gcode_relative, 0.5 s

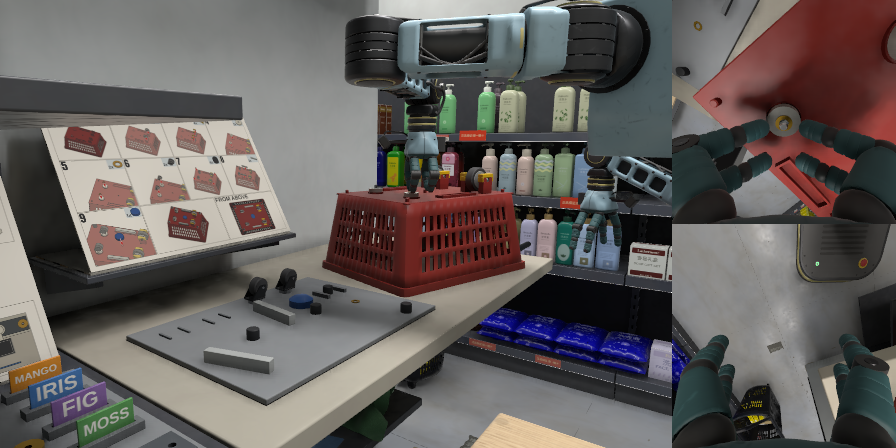R 334 -302 46, 0 0 -100, 0 100 0, 112, tips 19 -66 131, 19 66 131, -19 66 131, -19 -66 131. L 441 185 186, 0 0 -100, 84 -54 0, 25, tips 19 21 109, 19 -20 109, -19 -19 108, -19 19 109. Base. Camera -363 887 303, 84 -51 -17, -52 -85 0

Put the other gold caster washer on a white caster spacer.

T2 G91 G1 X-6.2 Y19.4 Z14.1 A0.0 B0.0 C0.0 S26.2
